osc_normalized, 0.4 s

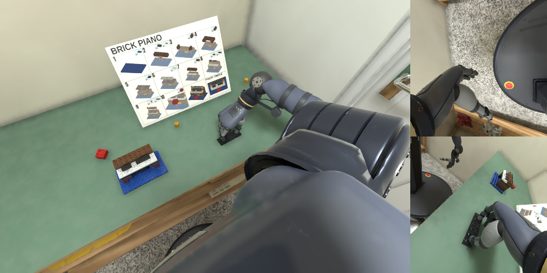R 320 -386 822, 0 0 -100, 21 98 0, 30, tips 15 16 125, 15 78 125, 6 43 75, -10 40 66, -21 39 60. L 32 271 460, -72 -21 -66, -53 -44 72, 96, tips 15 12 123, 21 -106 124, 4 -106 125, -13 -107 122, -28 -104 102. Base. Head -43 58. Camera 100 -48 1435, 39 -36 -85, -69 -73 0

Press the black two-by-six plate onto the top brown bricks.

[-0.001, -0.002, -0.011, 0.000, 0.000, 0.000, 0.53, -0.001, 0.031, 0.000, 0.000, -0.031, 0.000, 0.000, 0.000, 0.000, 0.000, 0.000, 0.000, 0.000, 0.000, 0.000, 0.000, 0.000, 0.000, 0.000, 0.000, 0.000, -1.00, 0.000, 0.000, 0.000, 0.000, 0.000, 0.000, 0.000, 0.000, 0.000, 0.000, 0.000, 0.000, 0.000, 0.000, 0.000, 0.000, 0.000, 0.000, 0.000, 0.000]
